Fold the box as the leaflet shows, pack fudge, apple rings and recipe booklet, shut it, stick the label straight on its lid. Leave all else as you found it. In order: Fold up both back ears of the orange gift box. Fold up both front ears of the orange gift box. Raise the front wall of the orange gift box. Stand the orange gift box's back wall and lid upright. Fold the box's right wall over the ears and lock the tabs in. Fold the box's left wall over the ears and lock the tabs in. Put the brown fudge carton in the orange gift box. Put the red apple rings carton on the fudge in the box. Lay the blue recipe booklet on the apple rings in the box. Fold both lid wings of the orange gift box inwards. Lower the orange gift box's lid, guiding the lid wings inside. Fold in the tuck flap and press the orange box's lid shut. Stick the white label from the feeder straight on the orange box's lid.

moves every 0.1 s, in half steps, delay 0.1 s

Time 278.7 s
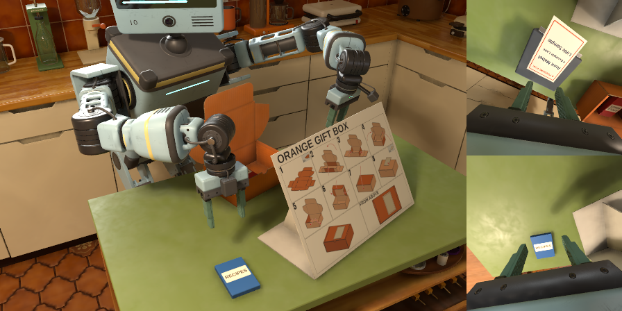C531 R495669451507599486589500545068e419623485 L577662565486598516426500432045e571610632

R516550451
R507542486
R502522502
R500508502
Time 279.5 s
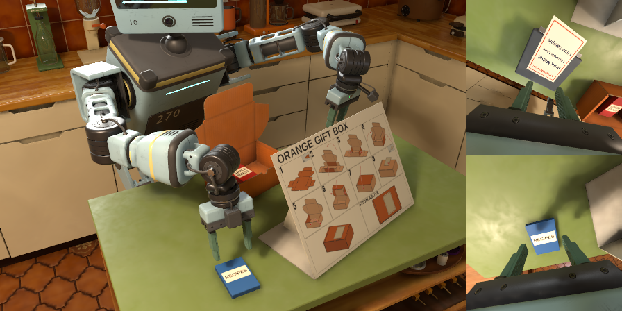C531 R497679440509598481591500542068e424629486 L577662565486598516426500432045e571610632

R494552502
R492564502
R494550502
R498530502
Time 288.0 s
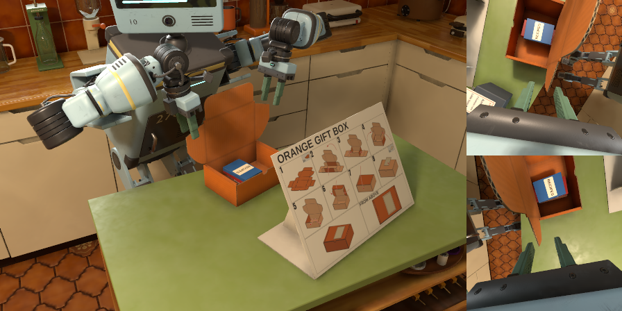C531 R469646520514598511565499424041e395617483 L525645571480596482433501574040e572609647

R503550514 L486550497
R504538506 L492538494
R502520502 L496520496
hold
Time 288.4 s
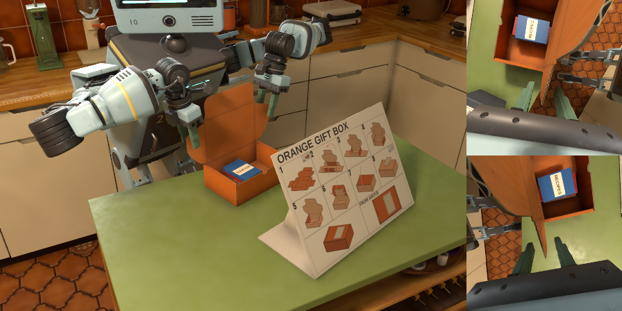C531 R469655523513598511566500425041e395621483 L522654570479596482434500575040e573613645

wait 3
L500498500
L500496500
hold
hold
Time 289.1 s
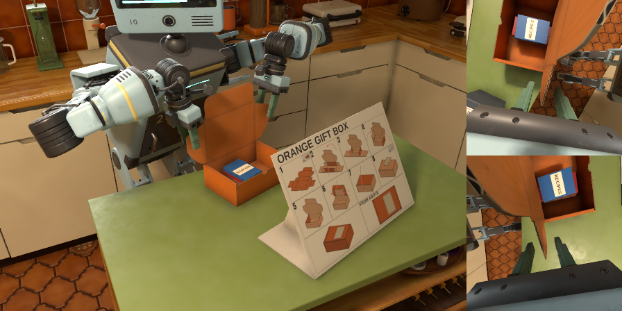C531 R469655523513598511566500425041e395622483 L522654570479596482434500575040e573613645

hold
R500500500500500500460 L500500500500500500460
hold
hold
hold
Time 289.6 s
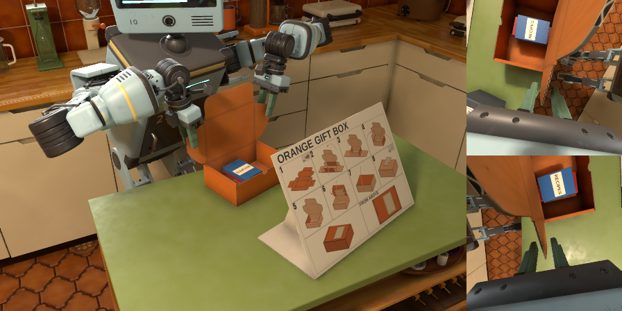C531 R469655523513598511566500425019e395622483 L522654570479596482434500575020e573613645

hold
hold
R504500498500490500500 L502502496500510500500
R512502493500474500500 L508502490500526500500
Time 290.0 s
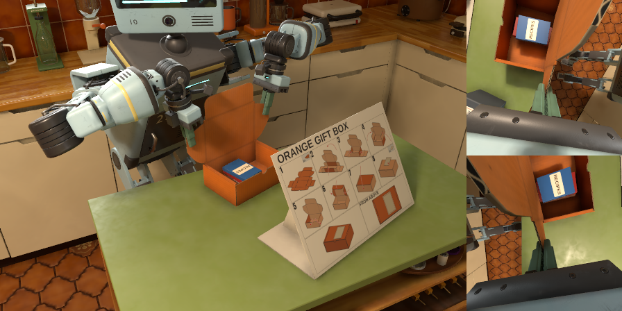C531 R469655523513598511566500425002e395622483 L522654570479596482434500575002e573613645

R520502489500454500500 L511502481500546500500e499502474
R525502487500434500500e532506499 L513502475500566500500
R531500489500420498500 L511502469500580498500
R536500492498410498500 L504502464498590498500
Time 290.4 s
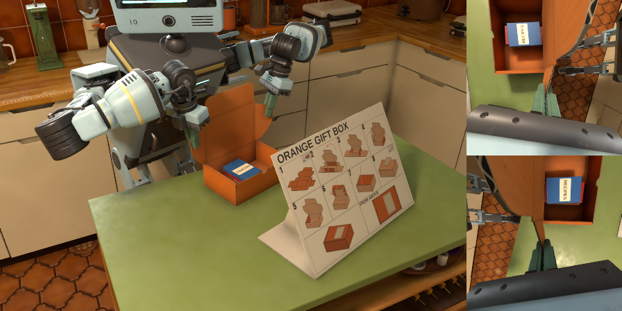C531 R472655520508598516586501450002e399623482 L524654567474596490462500593002e573614640

R538500496498404498500e562506505 L498502462498596498500
R538500502500402498500e563484511 L492502462500598498500
R536500508500406498500e555470513 L486502465500594500500
R533500514500412498500e551460520 L483502469500588500500
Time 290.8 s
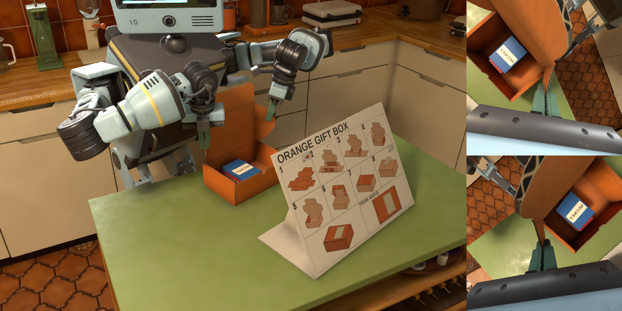C531 R480655519497598517599500517002e412624483 L524654560474596509531500595002e571617623

R525500515500424498500e541462518 L481502475498576500500e471488439
R519500515500438498500e533474514 L483502483498560500500e474476459
R510500510500460498500e518482509 L487502489498538498500e483482477
L494502494500518500500
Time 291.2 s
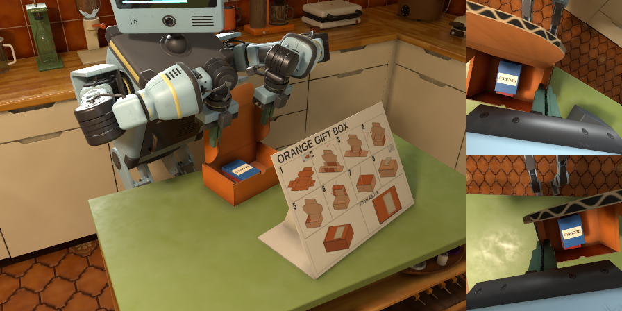C531 R486655522488598513574500568002e421616487 L521654554482596521577500564002e565615610

R502500500500496500500
hold
R500500500 L500502500
R500496500500500498532 L500500500498500500532
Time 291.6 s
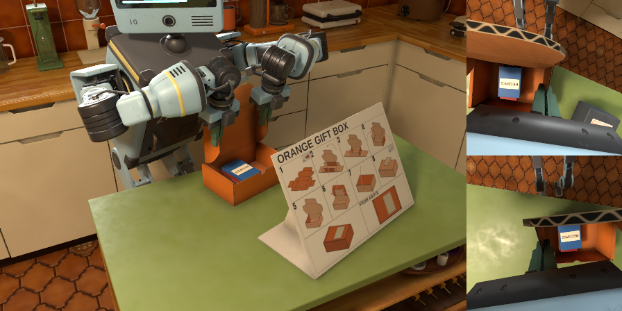C531 R486655523486598512568501573002e423615488 L520654554484596523582500557002e564614609

R502484498 L502486498e496478506
R500464496502502498500e492470506 L504468498500496502500e492462508
R494444492510516500500e476456505 L508442502500484508500e497464518
R481436487522534499500e458472496 L517434511501468516500e510480536
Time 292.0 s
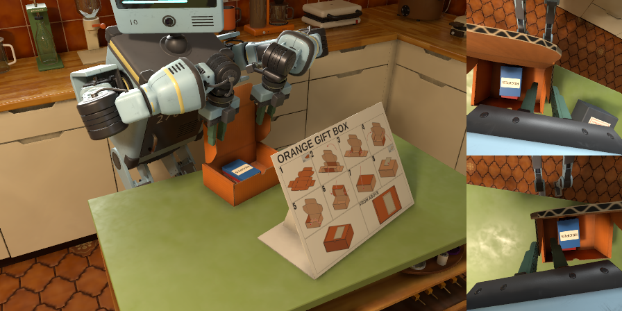C531 R486652522487598512569500573032e422612488 L521651553484596523581500558033e563610610

R463456480538558500500e421508480 L527454527503442532500e533506569
R449484474550578500500 L534484540506422544500e551534608
R443496475556588499500 L536494546506410550500e552552630
R443500481556588499500 L530498547506410550500e541562640
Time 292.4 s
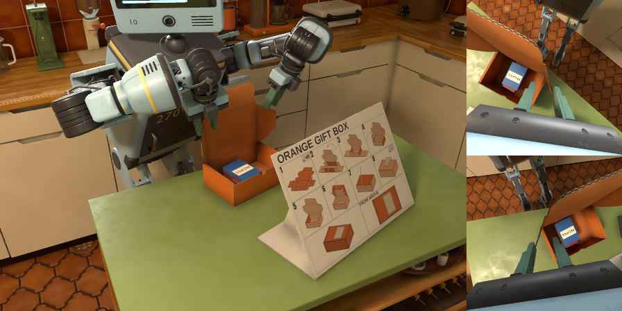C531 R479642518500591540592484536034e405613485 L526641559456589512550513585034e570611625

R451508490554588499500 L520510541506412548500e525564643
R462524502556588501500 L508524536506412548500e507558648
R477544517554586501500 L489544525506414548500e491552647
R487556527548578500500 L475554517506422544500e476544625
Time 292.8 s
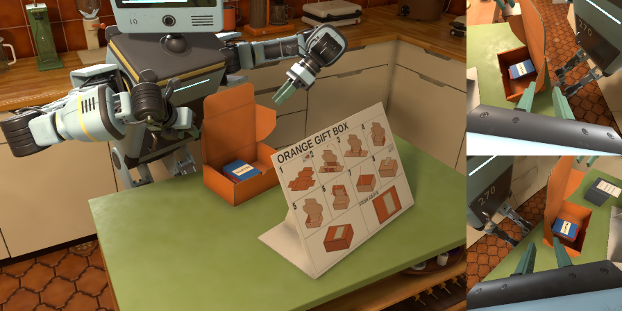C531 R469645516537568563592483463034e372624486 L530644568430567475480515597034e575624656

R495546524536558498500 L476544511503442532500
R499528516524536499500 L484526505503464520500
R500514506512518499500 L494514500502482510500
L500506498
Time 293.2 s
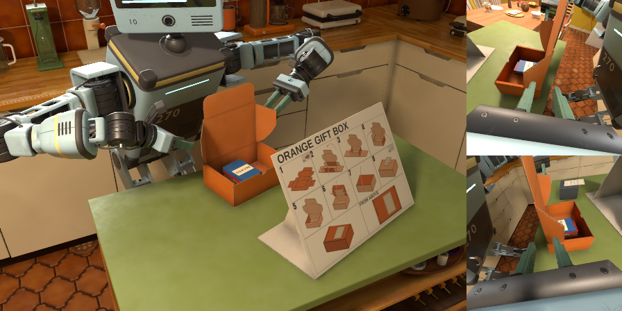C531 R467654521565551556566499425034e354632494 L525652570433551446438501578034e571631677

R500500500
hold
R504500502 L498500498
R512500507500502500500 L491500488500502500500
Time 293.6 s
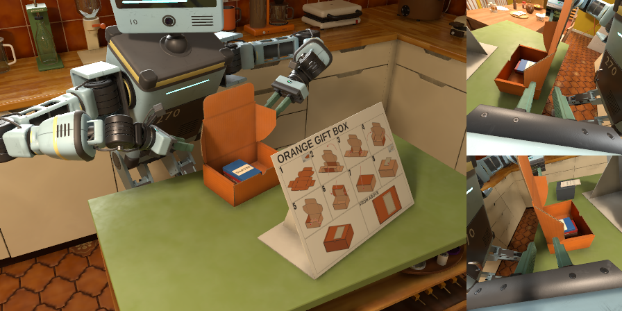C531 R467655521567550555564500423034e353632495 L525653570434550444436500576034e571631677

R525500515 L483500479500504500500
R535500524500502500500 L473500469
R543500530500504500500 L464500464
R544500534 L458500462
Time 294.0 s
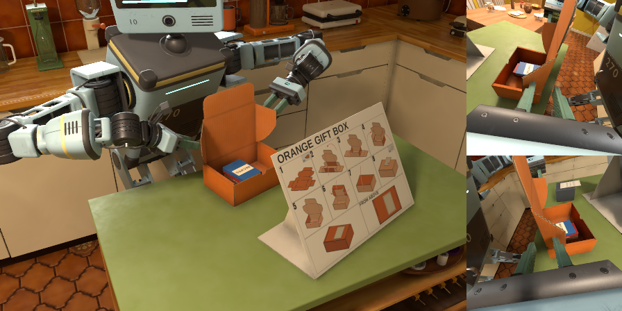C531 R472655524567550555563500422034e357632492 L522653566433550446437500578034e573631672

R544500536 L456500464
R544502536 L456502466500502500500e510484451
R542500534 L458500466
R535500528 L465500472
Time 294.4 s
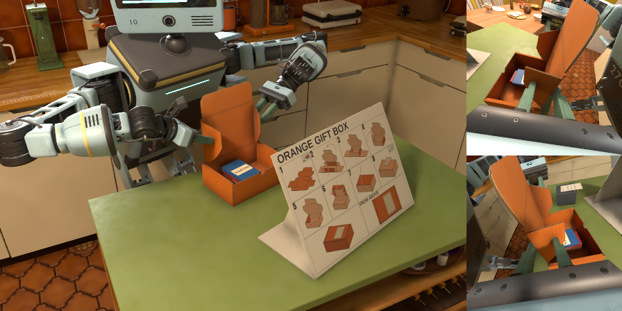C531 R481655532568550553562500421034e368630487 L513653558433550446437500578034e575628661

R527500521 L473500479
R515500511 L485500489
hold
hold
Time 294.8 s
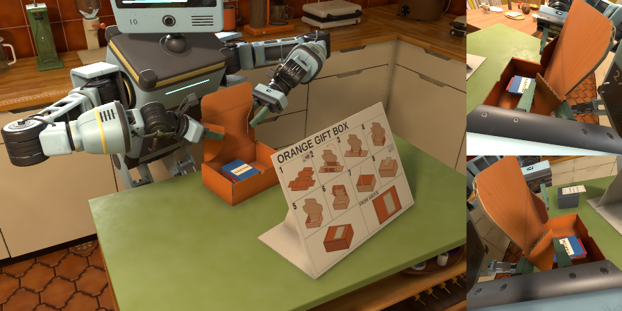C531 R487655536568550554562500421034e375629485 L507653554432550446438500578034e576626654

R500500500500500500492 L500500500500500500492
hold
R500500500500500500492 L498500500500500500492
L500500500500500500492
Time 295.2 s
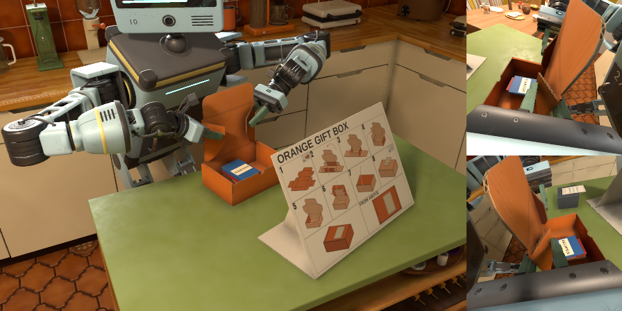C531 R487655536568550553562500421026e375629485 L507653554433550446437500578027e576626654

R500500500500500500492
L500500500500500500492
R500500500500500500495
L500500500500500500495
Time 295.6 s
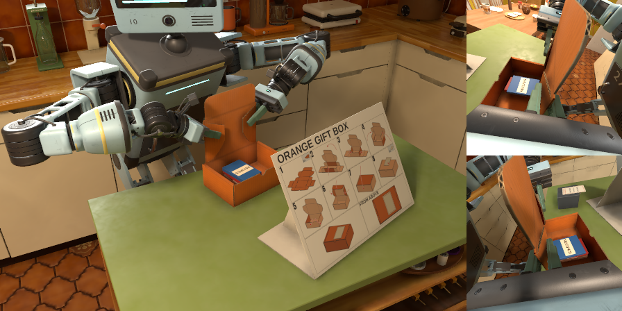C531 R487655536568550553562500421012e375629485 L507653554432550446437500578012e576626654

R500500500500500500497
hold
R500500500500498500497 L502500500498500500497
R500502500504498504497 L500500498502502502497
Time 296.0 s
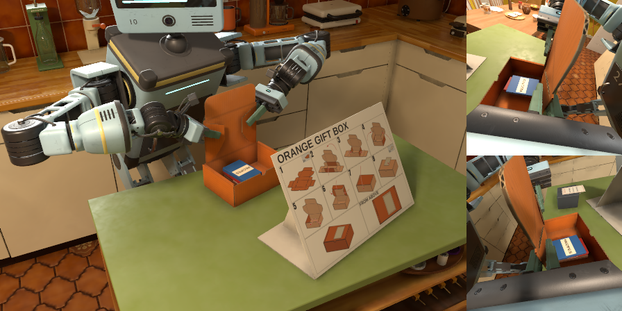C531 R487655536568550553561500421008e375629485 L507653554433550446437500578008e576626654

R498502498510500508497 L496500496508504508497
R502504492519500515497 L498502492519504515497
R511506483527498521497 L505506484527502521497
R519510477535498526497 L515510477533502526497
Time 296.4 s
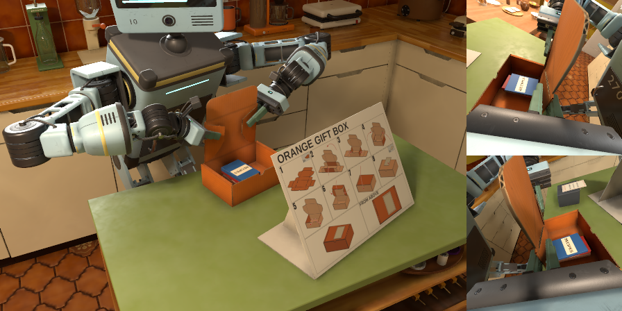C531 R487655535565549558560513421008e376630485 L507654552429550451438487577008e576627651

R523516475542498532500e544518490 L519516475540502532497
R523520473544498534500e546520490 L519522473544502536500e497518446
R523524471546498536500e548538492 L519526473546502536500
R523528473546498536500e550558496 L519530473544502536500
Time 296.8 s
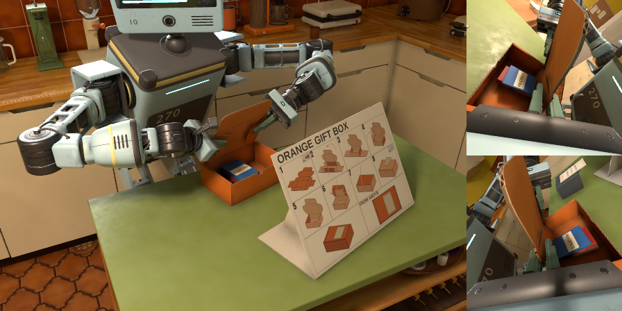C531 R492658529553543573553550431008e384634483 L512656547417543465446450567008e576631642

R521530473544498534500e544566500 L517532475544502536500
R517528479539500528500e536562504 L513530481537502530500
R513524483533500522500e528552505 L509528488529502525500
R508516490521500513500e516536505 L504518494519502515500
